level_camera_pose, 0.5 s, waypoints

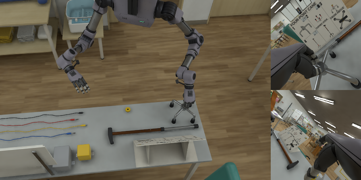R -316 1351 964, 36 82 -45, 51 -58 -64, 96, tips 15 -12 123, 26 105 124, 5 106 125, -16 106 122, -40 102 103. L 374 1534 959, 0 100 -1, -3 1 100, 18, tips 15 -30 124, 22 -62 126, 5 -64 126, -11 -40 66, -27 -38 59. Base. Camera 1669, 1 82 58, 100 -1 0
R421838491536582455551442436096t500500500i500500500m500500500r500500500l500500500 L593884490500600499497501600018t500500500i500500500m500500500r500500500l500500500 B500500500

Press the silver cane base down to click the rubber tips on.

L593885490500600499497501600007t500491498i500505498m500506498r500500498l500500498
